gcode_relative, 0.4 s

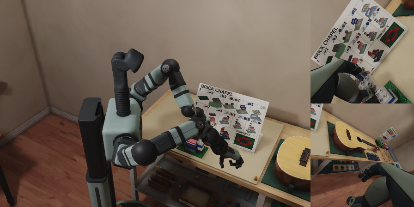R 512 -274 331, 0 0 -100, 100 8 0, 46, tips 13 10 104, 20 68 106, 5 69 106, -8 34 55. L 467 144 167, 1 1 -100, -52 -85 -1, 26, tips 12 -20 104, 20 -58 105, 5 -58 105, -8 -36 47. Base. Camera 238 -1236 1335, -2 81 -58, 100 1 -2

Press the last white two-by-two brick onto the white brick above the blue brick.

T1 G91 G1 X0.1 Y0.7 Z0.2 A0.0 B0.0 C0.0 S45.7
T2 G91 G1 X-7.2 Y-4.3 Z-28.9 A0.0 B0.0 C0.0 S10.7
